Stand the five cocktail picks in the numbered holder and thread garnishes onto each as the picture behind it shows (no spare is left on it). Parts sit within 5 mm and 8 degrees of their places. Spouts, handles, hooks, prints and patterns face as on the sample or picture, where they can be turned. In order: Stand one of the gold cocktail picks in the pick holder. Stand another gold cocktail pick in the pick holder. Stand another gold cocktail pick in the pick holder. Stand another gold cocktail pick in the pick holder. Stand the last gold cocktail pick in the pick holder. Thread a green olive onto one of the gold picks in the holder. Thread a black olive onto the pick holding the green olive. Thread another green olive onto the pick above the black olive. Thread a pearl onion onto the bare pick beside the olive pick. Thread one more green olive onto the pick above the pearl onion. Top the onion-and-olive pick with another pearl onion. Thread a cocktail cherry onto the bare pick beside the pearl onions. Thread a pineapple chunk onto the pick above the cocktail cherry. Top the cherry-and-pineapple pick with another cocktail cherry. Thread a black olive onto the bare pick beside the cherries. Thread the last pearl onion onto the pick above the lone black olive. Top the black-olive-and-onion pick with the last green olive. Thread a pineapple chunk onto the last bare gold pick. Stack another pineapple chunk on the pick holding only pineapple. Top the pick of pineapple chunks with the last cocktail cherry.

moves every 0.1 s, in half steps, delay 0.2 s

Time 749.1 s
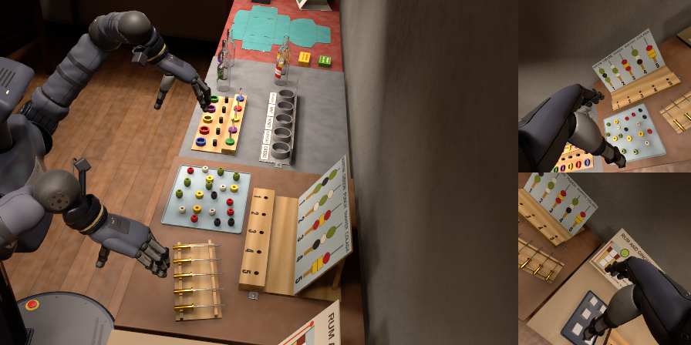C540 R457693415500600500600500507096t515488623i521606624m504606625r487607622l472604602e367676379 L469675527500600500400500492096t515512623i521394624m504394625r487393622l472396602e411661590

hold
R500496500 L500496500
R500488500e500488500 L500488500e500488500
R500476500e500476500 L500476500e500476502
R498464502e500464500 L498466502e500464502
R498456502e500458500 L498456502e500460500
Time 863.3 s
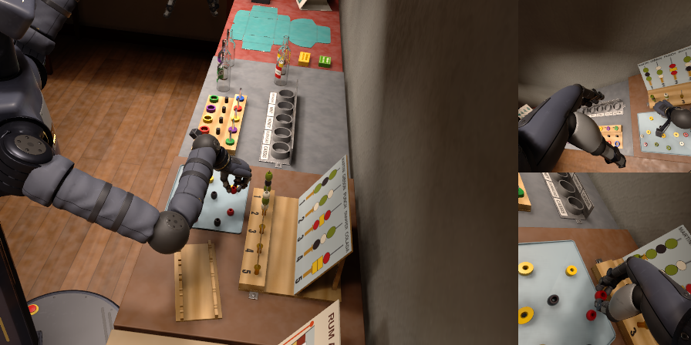C540 R506752542500600500585500552010t515532624i524557626m505559625r490542556l478542551e469708450 L471628560500600500406500467096t515512623i521394624m504394625r487393622l472396602e399614606

R544432438
R550444431e500462450
R553462426e495468446
R552484422e490480449
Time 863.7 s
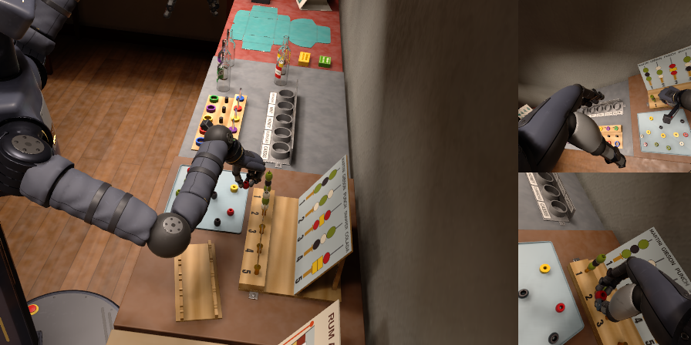C540 R515737529500600500585500552010t515532624i524557626m505559625r490542556l478542551e471700440 L471628559500600500406500467096t515512623i521394624m504394625r487393622l472396602e399614606

R546498430e488490457
R536504448
R522504469
R510502486
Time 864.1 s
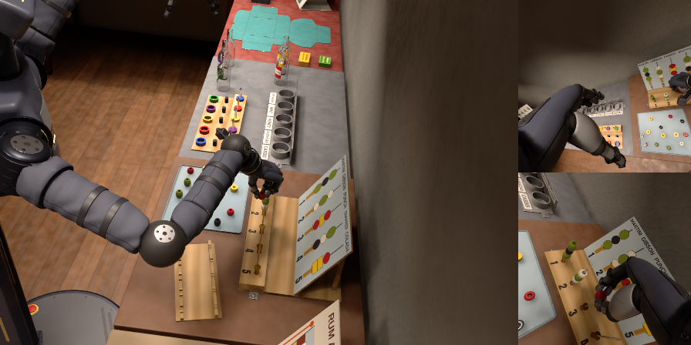C540 R525734514500600500585500552010t515532624i524557626m505559625r490542556l478542551e469695430 L471628559500600500406500467096t515512623i521394624m504394625r487393622l472396602e399614606

hold
hold
hold
R499510502
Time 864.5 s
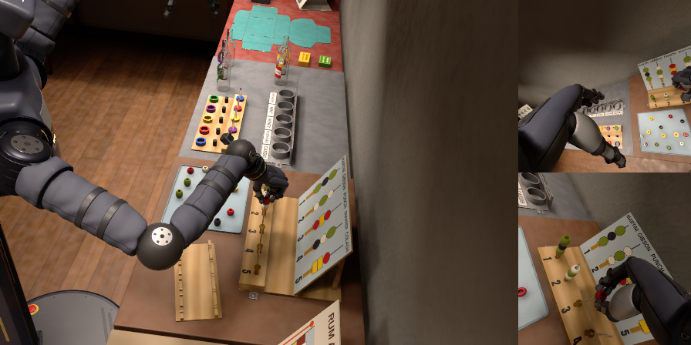C540 R527734511500600500585500552010t515532624i524557626m505559625r490542556l478542551e468695428 L471628559500600500406500467096t515512623i521394624m504394625r487393622l472396602e399614606

R499520502
R499528502
R500532500
R498542499
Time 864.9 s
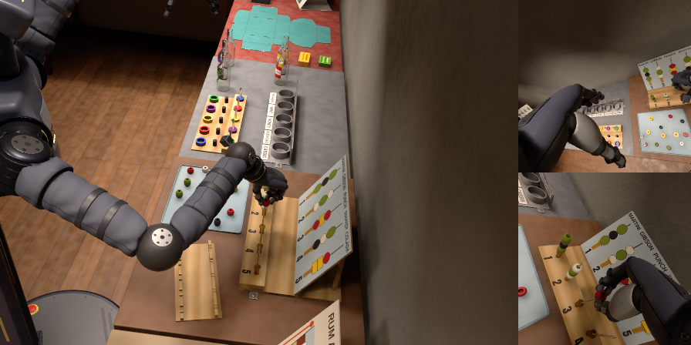C540 R527737512500600500585500552010t515532624i524557626m505559625r490542556l478542551e468696428 L471628559500600500406500467096t515512623i521394624m504394625r487393622l472396602e399614606

R499552498t503520493m500492497r500501499
R501558498
R501560498
R501560498
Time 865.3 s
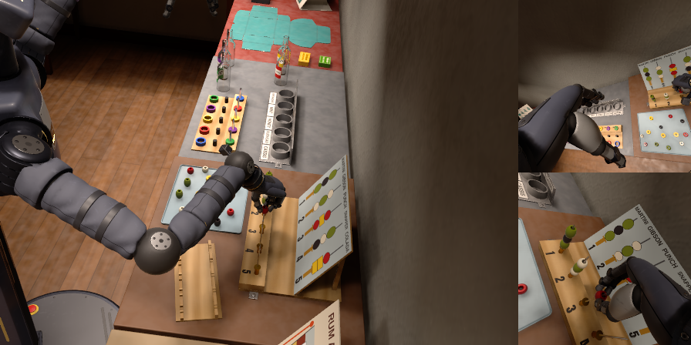C540 R527745512500600500585500552010t515532624i524557626m505559625r490542556l478542551e467699428 L471628559500600500406500467096t515512623i521394624m504394625r487393622l472396602e399614606

R501556498
R499546498
R499534498
R501522498
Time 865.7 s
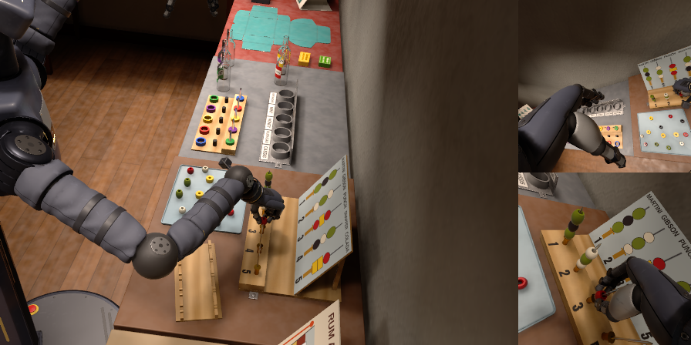C540 R527755512500600500585500552010t515533624i524557626m505559625r490543556l478542551e466704429 L471628559500600500406500467096t515512623i521394624m504394625r487393622l472396602e399614606

hold
hold
hold
R501510498t502515495i498491496m500494497
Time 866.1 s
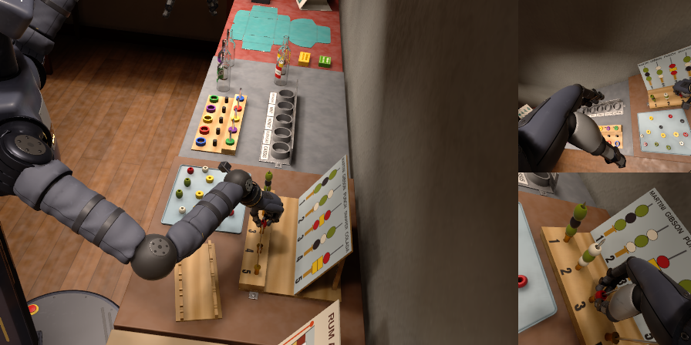C540 R527757512501600500585499552010t515533624i524557626m505559625r490543556l478542551e465705429 L471628559500600500406500467096t515512623i521394624m504394625r487393622l472396602e399614606

R501508498t501505499i499497499m500498499
Rt500499500i500501500m500501500
Rt500498500i500502500m500502500
Rt500497500i500503500m500504500
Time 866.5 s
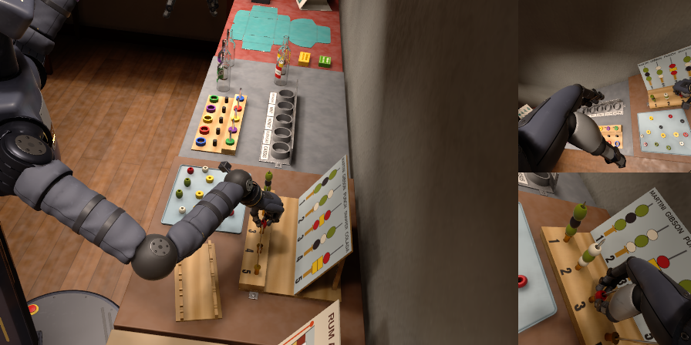C540 R527757512500600500585499552012t515531624i524557625m505559625r490543556l478542551e465705429 L471628559500600500406500467096t515512623i521394624m504394625r487393622l472396602e399614606

Rt500497500i500504500m500504500
R498502499t500491500i501514500m500511500r500498504l501498502
R498488499i500512500m501509500r500499504l500499503e503488497
R500466500t501496500i500508500m501506500r500498507l501498506
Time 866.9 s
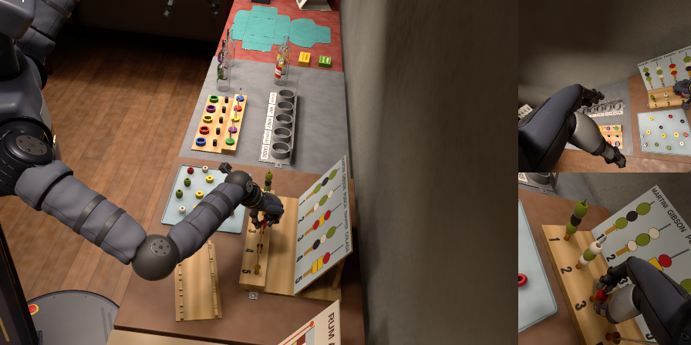C540 R527758511500600500585500552020t514528624i524561626m505563625r490543556l478542551e465705429 L471628559500600500406500467096t515512623i521394624m504394625r487393622l472396602e399614606

R500440500i499501500
R500416500r500500504l500500503
R496406507t500501500r500500502l500500502
R488410519r500500502l500500502
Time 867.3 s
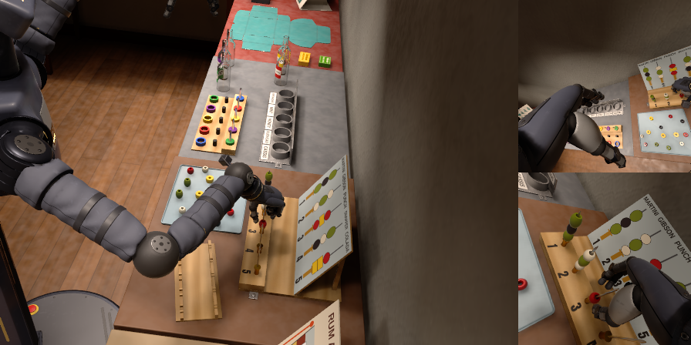C540 R527752511500600500585500552035t515522624i524572626m506571625r490540562l479540556e466702429 L471628559500600500406500467096t515512623i521394624m504394625r487393622l472396602e399614606

R475436543r500500502
R461476568r500500502e518492543
R454514584
R457534589
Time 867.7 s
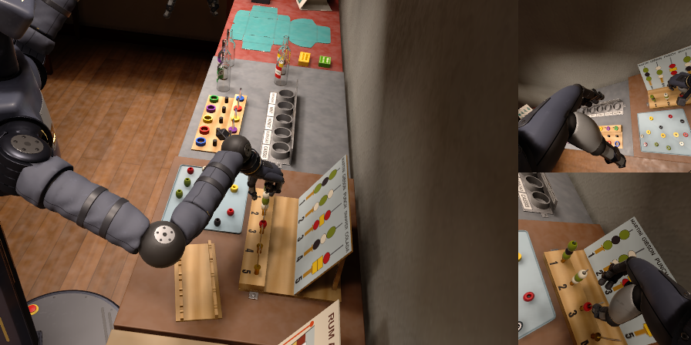C540 R524733517500600500585500552033t515523624i524571626m506571625r490541565l478540559e469696431 L471628559500600500406500467096t515512623i521394624m504394625r487393622l472396602e399614606

R461546589
R467554584
R470560581
R472564579e496528570
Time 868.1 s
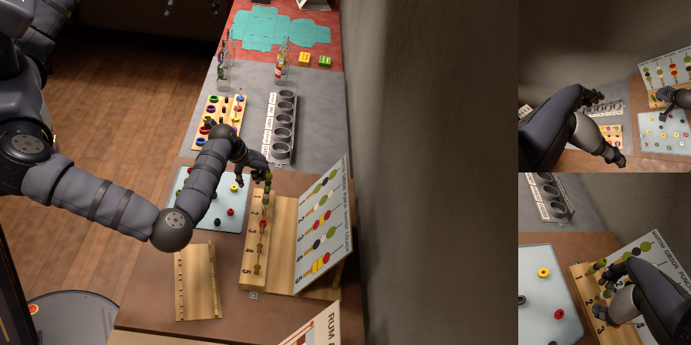C540 R515741536500600500585500552033t515523624i524571626m506571625r490541566l478540559e472700444 L471628559500600500406500467096t515512623i521394624m504394625r487393622l472396602e399614606

R475564578
R477562577
R478556567
R483542549
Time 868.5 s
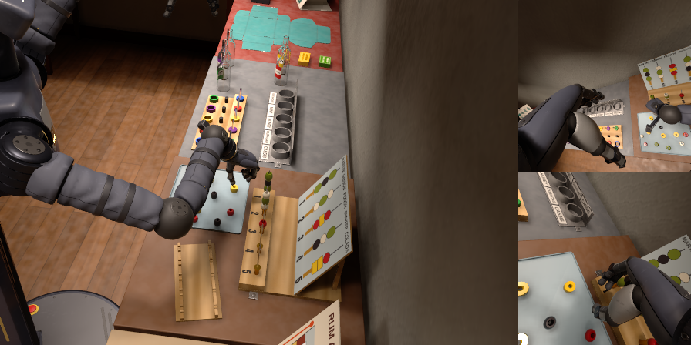C540 R509755553500600500585500552033t515523624i524571626m506571625r490541566l478540559e471706459 L471628559500600500406500467096t515512623i521394624m504394625r487393622l472396602e399614606

R489526530
R496510513
hold
hold
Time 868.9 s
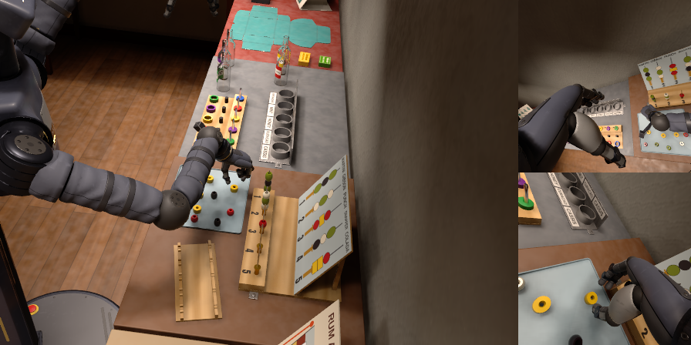C540 R506762562500600500585500552033t515523624i524571626m506571625r490541566l478540559e468711470 L471628560500600500406500467096t515512623i521394624m504394625r487393622l472396602e399614606

hold
R498514499
R498530499t500504500i500495500m500496500
R498536499i500494500
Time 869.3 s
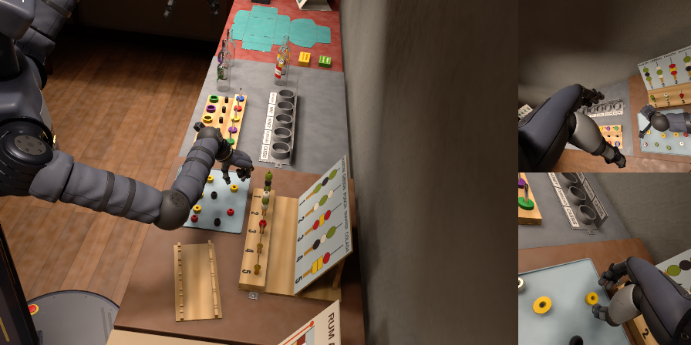C540 R506763563500600500585500552033t515523624i524571626m506571625r490541566l478540559e467711470 L471628559500600500406500467096t515512623i521394624m504394625r487393622l472396602e399614606

R501530498t500504500i500494500m500496500
R501524498t500504500i500494499m500496500
R500518500t500504500i500494499m500496500
R500508500t500504500i500495500m500496500
